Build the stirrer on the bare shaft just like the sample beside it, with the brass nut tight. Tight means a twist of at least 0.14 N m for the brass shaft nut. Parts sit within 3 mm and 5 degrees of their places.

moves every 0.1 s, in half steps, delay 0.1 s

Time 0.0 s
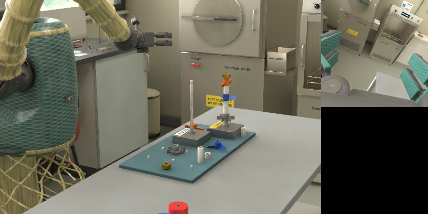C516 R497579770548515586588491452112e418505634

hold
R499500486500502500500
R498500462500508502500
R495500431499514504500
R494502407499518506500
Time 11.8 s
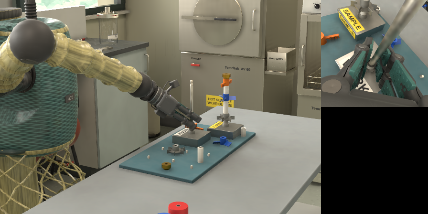C516 R527638690579560514518499402016e416554594

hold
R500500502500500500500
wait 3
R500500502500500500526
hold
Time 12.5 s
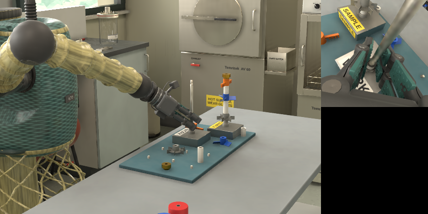C516 R527638690579560514518499402016e417554593

hold
hold
hold
hold
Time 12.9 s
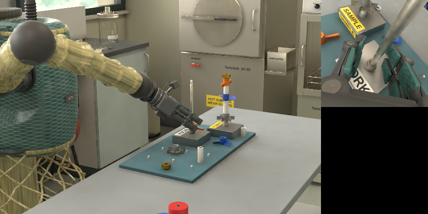C516 R527638690579560514518499402042e417554593

R477488497
R454478494
R440472480500510502500
R443478472500522502500
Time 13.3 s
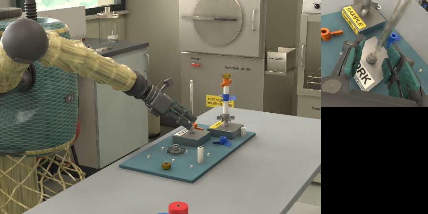C516 R522636689579560514518499402042e412553592

R458484468500532502500
R474492467500538502500
R486498466500540502500
R491500467500540502500
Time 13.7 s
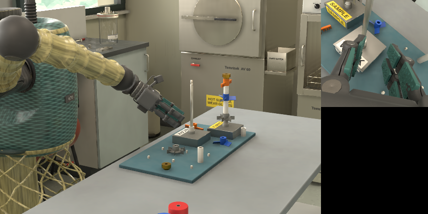C516 R512632682579561498497500400042e407551590

R493500467501540504500
R493500469499540504500
R493500469498540502500
R491498469498540502500
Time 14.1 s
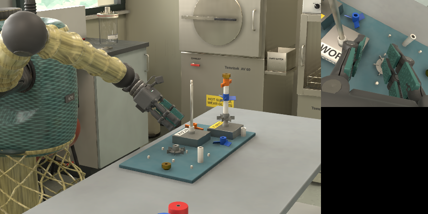C516 R510632674573563473465501406042e412549594

R491498467500540502500
R492498471500536502500
R495500479498528502500
R497500484498520500500
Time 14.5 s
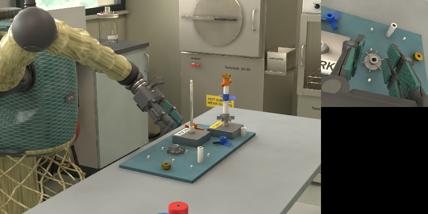C516 R508632668563564455442501419042e417546598

R499500494500510500500
R500500498500504500500
hold
hold
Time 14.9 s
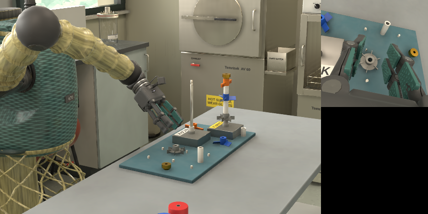C516 R507632666560564451436500423042e420546599

R507512494
R513526487
R518538482
R518542482
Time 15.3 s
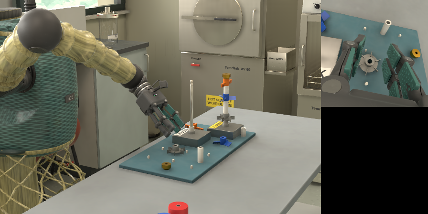C516 R509636664559564451436500423042e421547599

R514538489
R507530494
R502522500
R500516500
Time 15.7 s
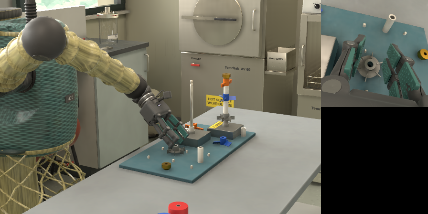C516 R512643662559564451436500423042e423553598

hold
hold
R500500502500500500460
R500500502500500500460
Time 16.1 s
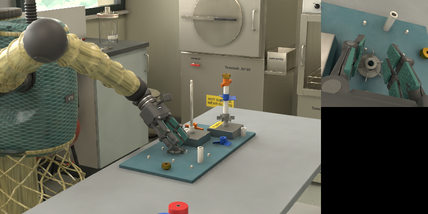C516 R512645662559564451436500423042e424554598

R500500500500500500462
hold
hold
hold
R500478502
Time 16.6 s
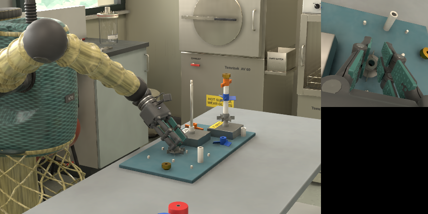C516 R512645662559564451436500423021e424554598

R499454504500498500500
R499432523500488500500
R499418541500478500500
R497410550500470500500
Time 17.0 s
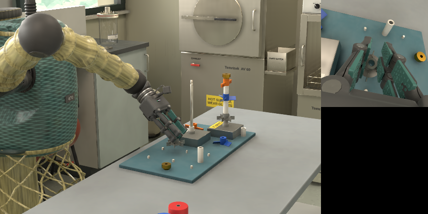C516 R512637664561564453439500421021e420549598

R495408552500466500500
R497406550500464500500
R499404549500462500500
R501404549500462500500
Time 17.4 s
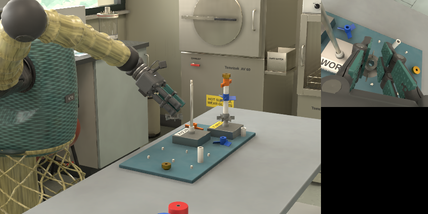C516 R511619673569564467457500410021e410539598

R505404550500464500500e452476494
R512408553500464500500
R519416551502466500500
R521436538502474500500
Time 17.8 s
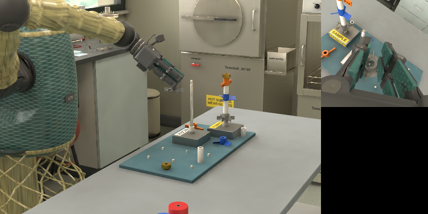C516 R511599684576564486483499402021e400532598

R516460525500482500500
R509482512500490500500
hold
R502498500
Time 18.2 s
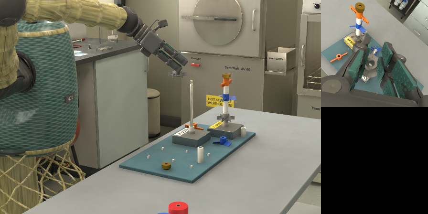C516 R515587692577564500500500400021e398530599

hold
hold
hold
R516502499
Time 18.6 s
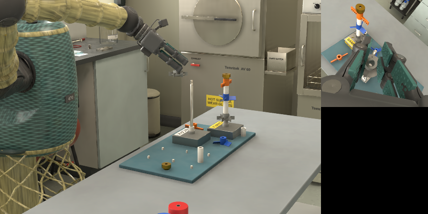C516 R515587692577564500500500400021e398530599

R536504494
R549508491
R551510491
R536512496500500498500
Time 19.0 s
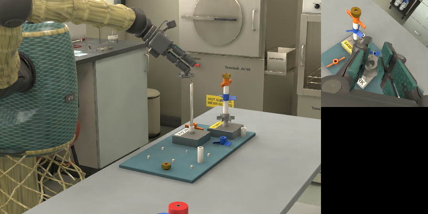C516 R523588690576565500500500400021e402531600

R516516499
R504516499
R500512500
hold
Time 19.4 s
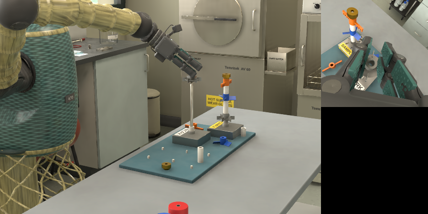C516 R527591689577564500500500400021e406532600

R498502502
hold
hold
R500512502
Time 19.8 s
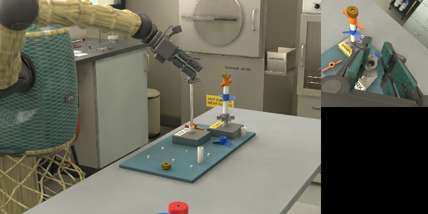C516 R527592689577564500500500400021e406533600

R500528502
R500554500
R498574500e526540488
R500584502
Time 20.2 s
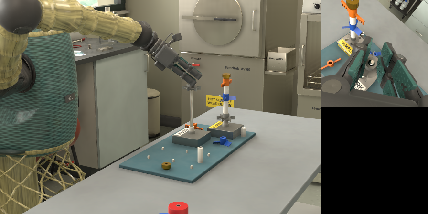C516 R527601689577564500500500400021e408535599

R500590502
R498590502
R498586502
R498576500
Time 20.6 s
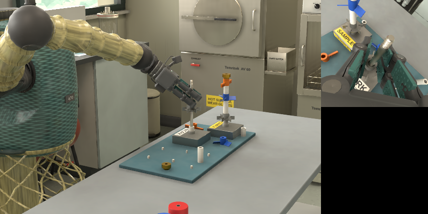C516 R527620689577564500500500400021e415545597

R498558502
R498536502
R498520502
R498508502
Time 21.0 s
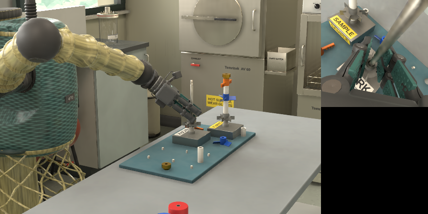C516 R527631689577564500500499400021e420553596

hold
hold
R500500500500500500500
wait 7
R500500500500500500521
hold
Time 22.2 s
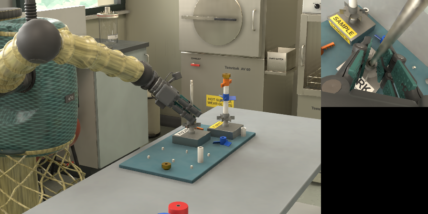C516 R527631689577563500500500400021e420554596

hold
hold
hold
hold
R480492502500500502500
